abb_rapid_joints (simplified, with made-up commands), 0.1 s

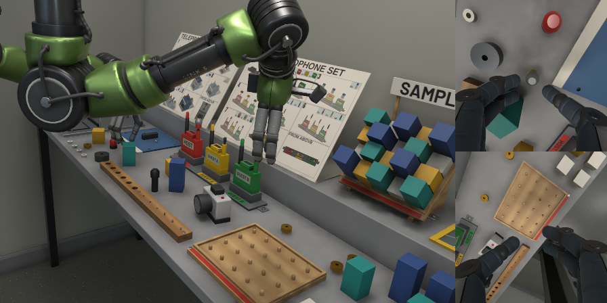R joints 40 -8 128 41 -105 118, 366 -370 252, 0 0 -100, -78 -62 0, 29, tips 0 -24 146, 12 23 147, -12 22 147. L joints 9 -19 105 -7 -49 -168, 386 277 60, -5 -2 -100, 95 31 -5, 28, tips 0 23 146, 12 -22 147, -12 -22 147. Torso joints 824. Base. Camera -110 -848 501, 59 73 -36, 79 -60 8
T_ROB_R: MoveAbsJ [40.1,-8.4,127.9,41.0,-105.2,117.8], v10, fine, tool0;
T_ROB_R: g_MoveTo 29.0;
T_ROB_R: Set_thumb [0.0,-23.5,145.6];
T_ROB_R: Set_index [11.5,22.6,146.7];
T_ROB_R: Set_middle [-11.5,22.5,146.6];
T_ROB_L: MoveAbsJ [9.1,-19.1,104.9,-6.7,-49.2,-168.2], v10, fine, tool0;
T_ROB_L: g_MoveTo 28.0;
T_ROB_L: Set_thumb [0.0,23.1,145.8];
T_ROB_L: Set_index [11.5,-21.9,146.8];
T_ROB_L: Set_middle [-11.5,-22.1,146.6];
Set_torso [824.3];
Set_base [0.0,0.0,0.0];

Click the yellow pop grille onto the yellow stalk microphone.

T_ROB_R: g_MoveTo 29.1;
T_ROB_R: Set_thumb [0.0,-23.8,145.7];
T_ROB_R: Set_index [11.5,22.3,146.8];
T_ROB_R: Set_middle [-11.5,22.0,146.7];
T_ROB_L: MoveAbsJ [9.4,-18.2,101.0,-6.8,-46.3,-168.1], v200, fine, tool0;
T_ROB_L: g_MoveTo 28.4;
T_ROB_L: Set_thumb [0.0,23.3,145.9];
T_ROB_L: Set_index [11.5,-22.5,147.1];
T_ROB_L: Set_middle [-11.5,-22.4,147.0];
